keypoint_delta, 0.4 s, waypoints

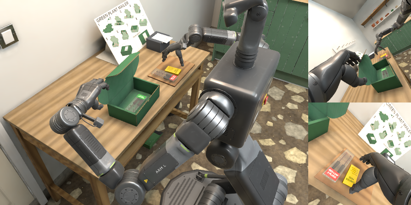R 105 845 1227, 0 100 0, -90 0 44, 96, tips 15 -10 124, 21 104 125, 4 104 125, -13 104 122, -28 101 104. L -195 669 739, 22 74 63, -24 67 -70, 56, tips 15 -11 124, 21 -82 125, 4 -82 125, -13 -83 122, -28 -85 109. Base. Camera 1767, 0 69 73, 100 0 0

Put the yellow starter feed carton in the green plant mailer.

R500554499501501502500501500t500500500m500500500l500501500 L500500500t500500500i500500501m500500500r500500500l500500500 B500500500
